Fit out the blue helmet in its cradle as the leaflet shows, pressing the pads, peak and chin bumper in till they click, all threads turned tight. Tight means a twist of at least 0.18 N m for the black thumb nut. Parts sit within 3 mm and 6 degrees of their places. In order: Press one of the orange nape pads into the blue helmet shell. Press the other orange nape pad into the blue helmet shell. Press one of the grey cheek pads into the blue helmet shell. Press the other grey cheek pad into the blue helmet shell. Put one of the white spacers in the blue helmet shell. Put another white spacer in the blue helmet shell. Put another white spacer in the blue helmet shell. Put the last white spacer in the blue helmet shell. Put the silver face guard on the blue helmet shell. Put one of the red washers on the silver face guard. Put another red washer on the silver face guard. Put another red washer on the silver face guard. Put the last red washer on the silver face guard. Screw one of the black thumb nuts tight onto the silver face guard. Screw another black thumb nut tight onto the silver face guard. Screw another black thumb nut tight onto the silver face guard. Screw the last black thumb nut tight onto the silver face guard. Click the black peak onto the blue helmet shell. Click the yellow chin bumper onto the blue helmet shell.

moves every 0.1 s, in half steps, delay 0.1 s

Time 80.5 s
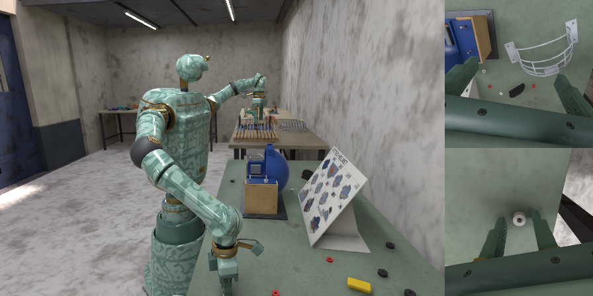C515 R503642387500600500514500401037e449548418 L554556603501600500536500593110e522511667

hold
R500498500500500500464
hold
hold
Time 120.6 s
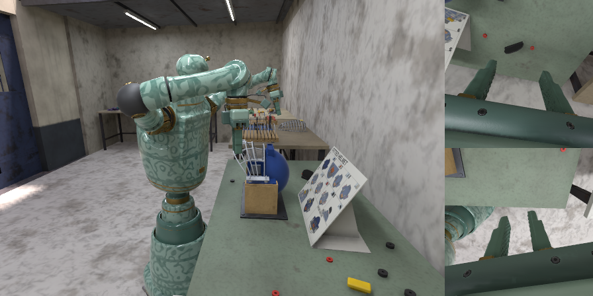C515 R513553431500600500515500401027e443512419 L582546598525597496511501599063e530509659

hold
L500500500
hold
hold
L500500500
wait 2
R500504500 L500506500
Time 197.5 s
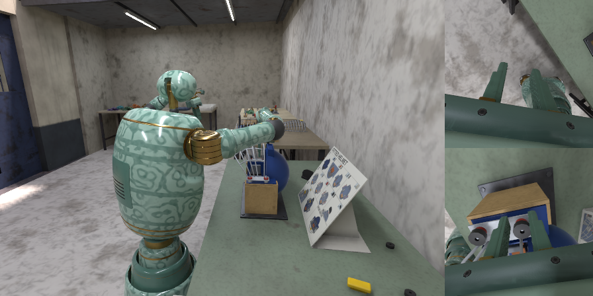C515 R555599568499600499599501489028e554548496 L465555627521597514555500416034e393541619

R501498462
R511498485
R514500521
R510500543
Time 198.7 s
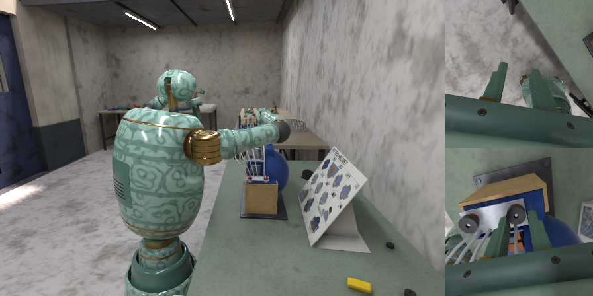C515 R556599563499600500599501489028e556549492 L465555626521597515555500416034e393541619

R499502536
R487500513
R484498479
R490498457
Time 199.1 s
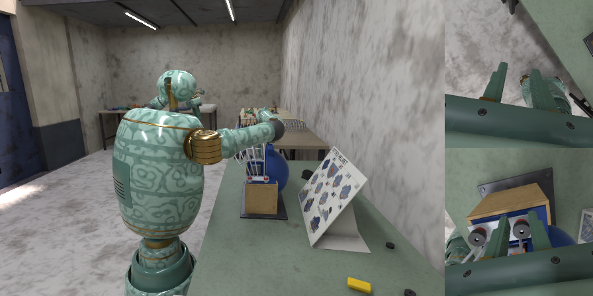C515 R555599568499600499599501489028e554548496 L465555627521597514555500416034e393541619

R501498462
R510498481
hold
hold
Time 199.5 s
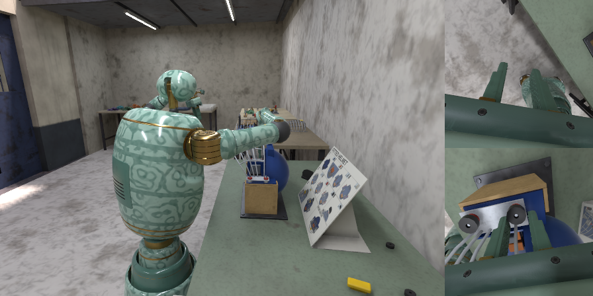C515 R555599562499600500599501489028e557548490 L465555626521597515555500416034e393541619

hold
R506500524
R508500543
R499500538
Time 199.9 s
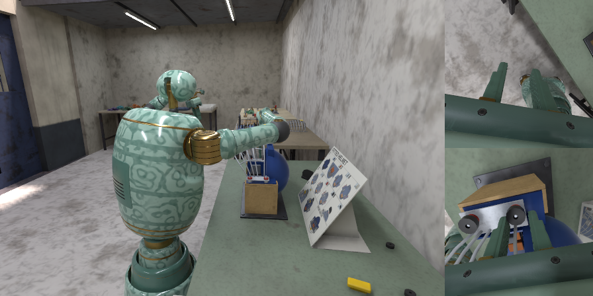C515 R556599563498600499599501490029e556548492 L465555626521597515555501416034e393541619

R487500515
R484500479
R490498457
R501498462
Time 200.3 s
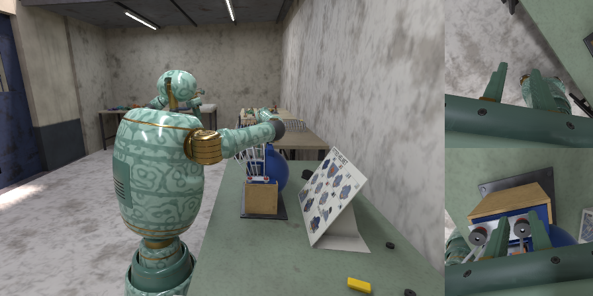C515 R555599567500600500599500489028e555548495 L466555627521597514555500416034e393541619

R511498485
R514500519
R510500541
R499500538
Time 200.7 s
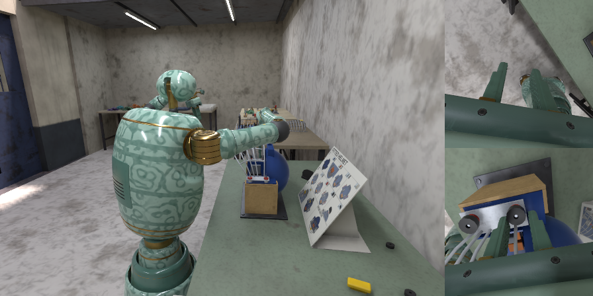C515 R555599563499600499599501490029e556548492 L465555626521597515555501416034e393541619

R489500517
R484500481
R490498457
R500498460
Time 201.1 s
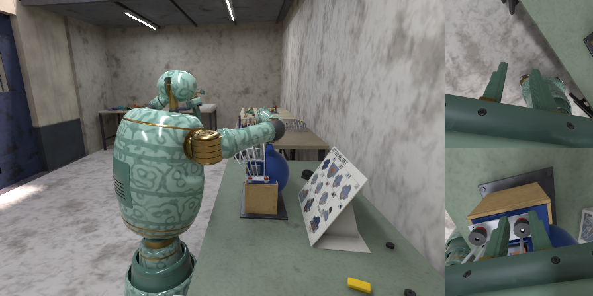C515 R555599567500600500599500489028e555548495 L466555627521597514555500416034e393541619

R511498483
R514500519
R510502543
R499500538
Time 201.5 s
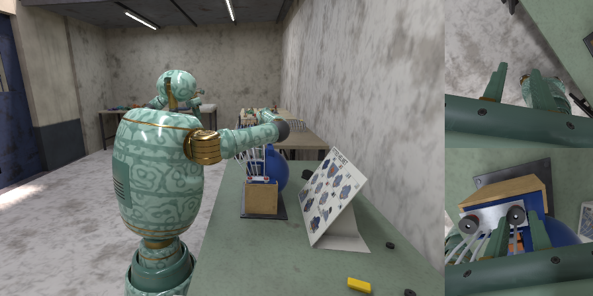C515 R556599565499600499599501489028e555548494 L465555626521597515555501416034e393541619

R487500515
R484498479
R490498457
R501498462
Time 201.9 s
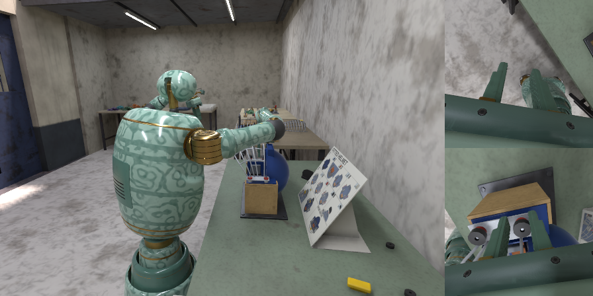C515 R555599567500600500599500489028e555548495 L466555627521597514555500416034e393541619

R511500485
R514500519
R510500541
R499500536
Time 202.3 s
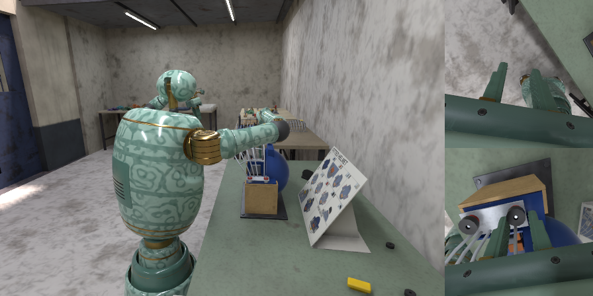C515 R556599564499600500599501489028e556548492 L465555626521597515555501416034e393541619

R487500515
R484500481
R490498457e526510459
R501498462
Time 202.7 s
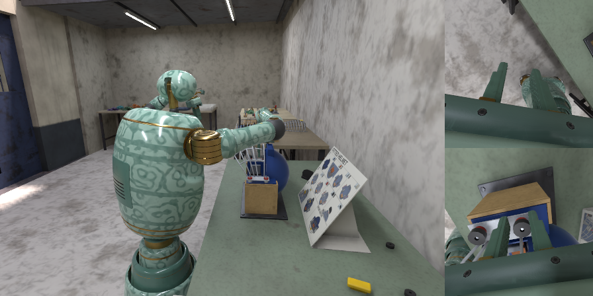C515 R555599566500600500599500489028e556548492 L466555627521597514555500416034e393541619

R511498485
R514500519
R510502539
R502500522
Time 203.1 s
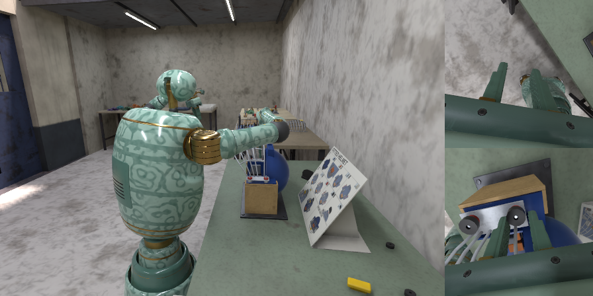C515 R556599564499600500599501489028e556548492 L465555626521597514555500416034e393541619

R495500494500496498500
R493500485502472500500
R495498492502450500500
R498498500500460500500
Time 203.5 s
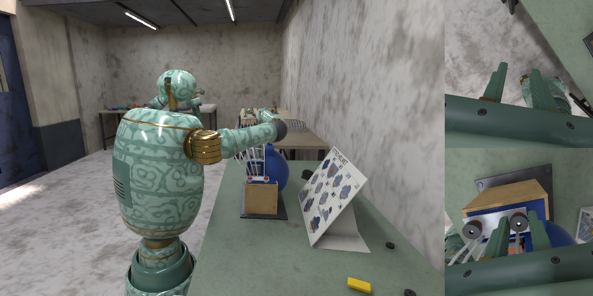C515 R555599565499600500600501497028e556548493 L465555626521597514555501416034e393541619

R500500500500482500500
hold
R500500498500500500473
hold
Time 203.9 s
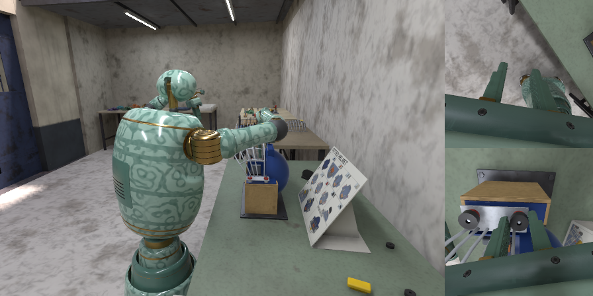C515 R555599565499600500599501516028e556547493 L465555626521597514555501416034e393541619

hold
hold
R498498500500504500500
R498498500500522500500
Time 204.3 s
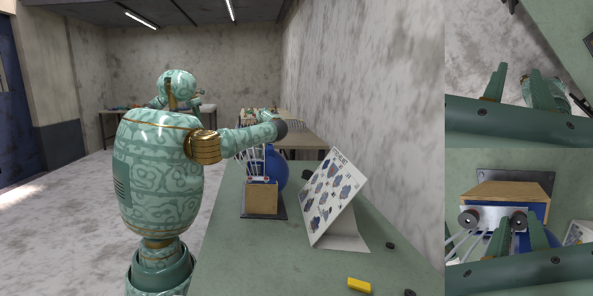C515 R555599565499600500599501515025e556547493 L465555626521597514555501416034e393541619

R498498500500542500500
R498498500500552500500
R500498500500554500500
R498498500500550500500
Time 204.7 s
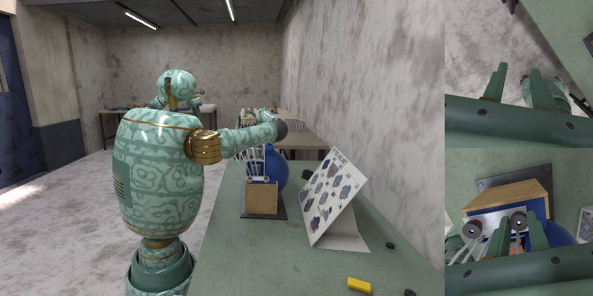C515 R555599565499600500599501487024e556548493 L465555627521597514555500416034e393541619

R498500498500544500500
R498500498500528500500
hold
hold
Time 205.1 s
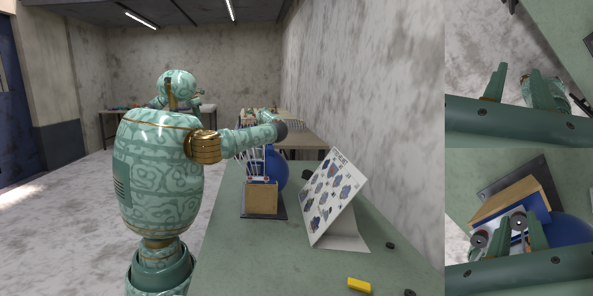C515 R555599565500600500593500463023e556549493 L465555627521597514555500416034e393541619

R498500500500502500510
hold
hold
R500498498
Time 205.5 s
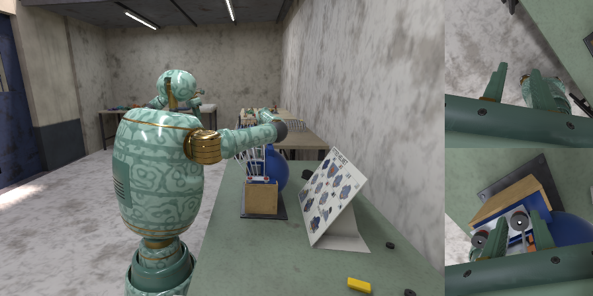C515 R555599565500600500592500462033e556549493 L465555627521597514555500416034e393541619

R500496498
R500480500
R504460498
R519436484
R539424466500498500500
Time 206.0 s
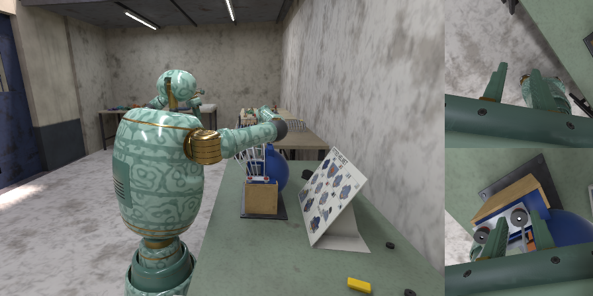C515 R556594565500600500592500462033e556544492 L465555627521597514555500416034e393541619

R557432445
R566452428e527474439
R569468418e530486429
R569476416500500500511e527492425
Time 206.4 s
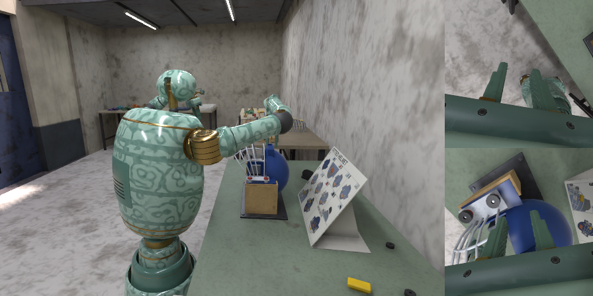C515 R566582555500600500593500463033e559538483 L465555627521597514555500416034e393541619

R568480412
R568482412
R564482412
R562484408498500500500
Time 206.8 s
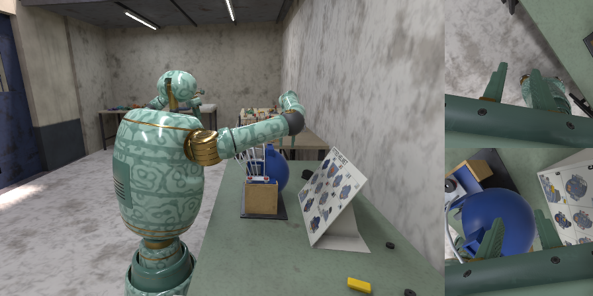C515 R580578537500600501593501463044e564536467 L465555627521597514555500416034e393541619

R560484406
R558486404
R551486401
R545486400
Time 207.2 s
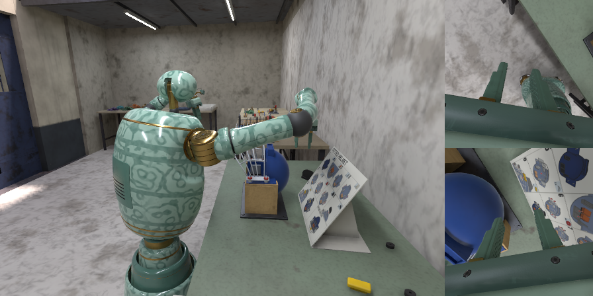C515 R593575518499600500593501463044e565534452 L465555627521597514555500416034e393541619

R541486396
R539484396
R537484402500498500500
R538484410
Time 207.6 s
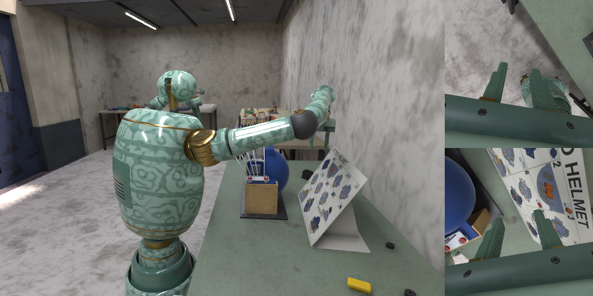C515 R603571494499600500593501463044e563533434 L465555626521597514555500416034e393541619

R530486431
R522488456
R512494481498500500500
R503498494
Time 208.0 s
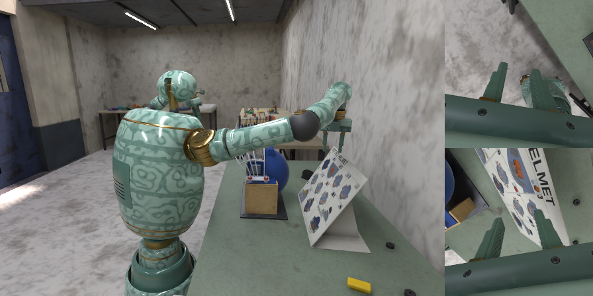C515 R609569482499600501593501464044e562533430 L465555626521597514555500416034e393541619

hold
hold
hold
B499500501
B495496506
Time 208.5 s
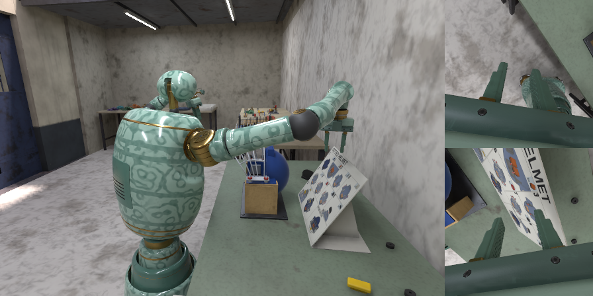C515 R609569481499600500593501464044e562532430 L465555626521597514555500417034e393541619

B486489516
B476481527
B468475536
B462471542
